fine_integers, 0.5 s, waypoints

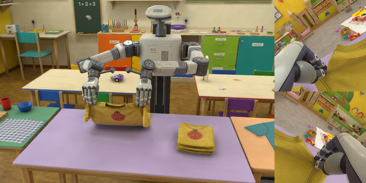R 706 -307 193, 34 9 -94, 94 -2 34, 0, tips 15 40 125, 20 53 126, 3 49 126, -13 47 122, -28 49 109. L 707 -72 196, 34 -9 -94, -94 -3 -34, 0, tips 14 -40 125, 21 -51 126, 3 -51 126, -13 -47 121, -28 -49 110. Camera 1933 89 752, -92 -13 -37, -13 99 -1
70615,-30719,19302,20746,20589,4578,0,1507,4005,12528,2047,5325,12605,306,4903,12598,-1266,4655,12158,-2807,4917,10945,70711,-7244,19586,-20790,20580,-4576,0,1352,-4029,12510,2113,-5096,12585,321,-5142,12585,-1259,-4712,12144,-2788,-4924,10956

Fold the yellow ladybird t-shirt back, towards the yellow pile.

74540,-30815,15037,20976,20024,4203,47,1654,5710,11935,1982,4257,12187,413,4314,12282,-1264,4727,12156,-2799,4914,10945,74593,-7157,15248,-20958,20069,-4236,0,1926,-7331,10877,1913,-3372,11839,472,-4252,12125,-1258,-4703,12144,-2773,-4980,10954
